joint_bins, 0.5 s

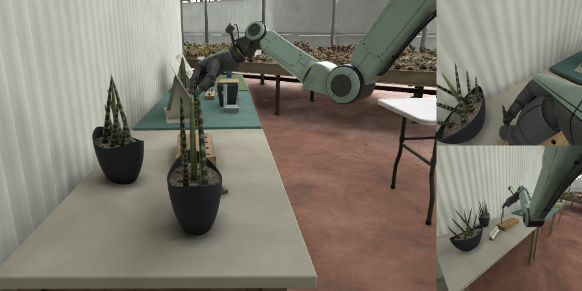R joints 33 28 90 33 -78 22, 724 -216 257, 34 59 -73, 82 -56 -7, 0, tips 20 44 148, 22 67 150, 8 54 76, -13 51 67. Torso joints 765. Base. Camera 360 927 437, 24 -93 -29, -97 -24 -2

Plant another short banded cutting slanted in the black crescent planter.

116 115 153 166 94 134 0 128 128 128 128 128 128 128 128 128 128 128 128 128 128 128 128
